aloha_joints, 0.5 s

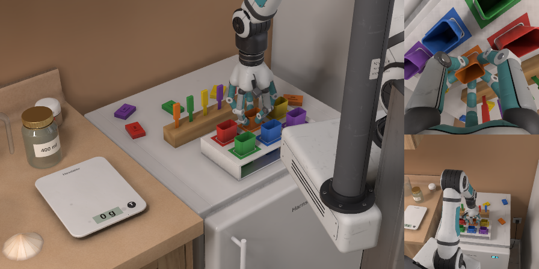R joints -19 34 114 -1 34 -4, 504 150 80, -3 -2 -100, 92 40 -4, 28, tips 0 -23 146, 28 -9 146, 13 18 146, -12 17 146, -30 -10 146. Torso joints 769. Base. Camera -811 638 1001, 79 -22 -57, -27 -96 -1
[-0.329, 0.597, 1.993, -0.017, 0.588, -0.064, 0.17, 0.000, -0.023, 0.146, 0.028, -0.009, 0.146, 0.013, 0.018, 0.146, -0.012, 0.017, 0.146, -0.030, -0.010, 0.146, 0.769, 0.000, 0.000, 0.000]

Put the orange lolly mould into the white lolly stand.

[-0.330, 0.596, 1.993, -0.017, 0.587, -0.062, 0.19, 0.000, -0.024, 0.146, 0.029, -0.010, 0.146, 0.014, 0.020, 0.146, -0.013, 0.018, 0.146, -0.031, -0.010, 0.146, 0.769, 0.000, 0.000, 0.000]
